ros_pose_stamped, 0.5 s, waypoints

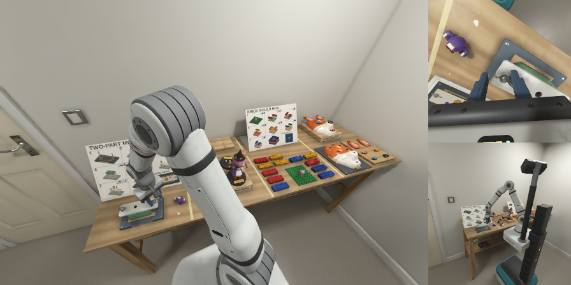R 429 244 87, 0 0 -100, -50 87 0, 40. Base. Camera 3 118 715, 72 -29 -63, -37 -93 0
pose: {position: {x: 0.4289, y: 0.2439, z: 0.0874}, orientation: {x: 0.258, y: -0.966, z: 0.002, w: 0.003}}
gripper: {position: 0.0397}
base: {forward: 0.0000, left: 0.0000, turn_left: 0.000}

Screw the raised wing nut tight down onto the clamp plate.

pose: {position: {x: 0.4274, y: 0.2509, z: 0.0874}, orientation: {x: 0.258, y: -0.966, z: 0.000, w: 0.002}}
base: {forward: -0.0001, left: 0.0000, turn_left: 0.000}
